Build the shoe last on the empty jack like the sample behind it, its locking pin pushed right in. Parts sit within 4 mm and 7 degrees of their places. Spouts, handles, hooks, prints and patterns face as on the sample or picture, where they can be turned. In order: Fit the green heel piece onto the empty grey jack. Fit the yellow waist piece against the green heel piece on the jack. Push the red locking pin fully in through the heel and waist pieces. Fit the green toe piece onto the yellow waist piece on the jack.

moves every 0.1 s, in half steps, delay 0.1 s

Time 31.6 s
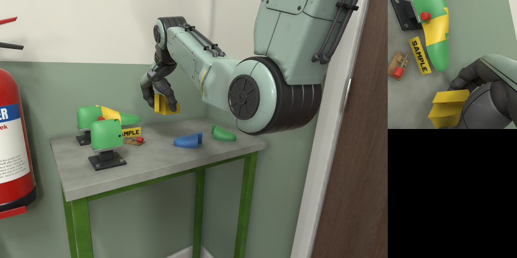C516 R477537438533586538425500567050t519521649i530590650m508590650r486552567e528513331

R438474404498526500500
R440478412498524500500
R448486426498522500500
R457496439498516500500
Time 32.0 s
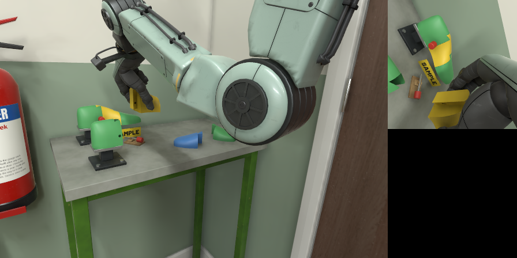C516 R463531415541586530442500581050t519521649i530590650m508590650r486552567e523512327

R470510457498510498500
R481522479
R491520493498502500500
R498510500
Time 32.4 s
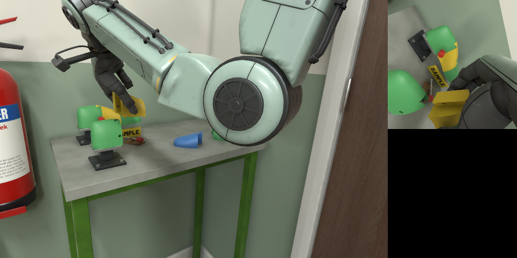C516 R459535409543586527446500584050t519521649i530590650m508590650r486552567e521512326

hold
hold
hold
R500496498
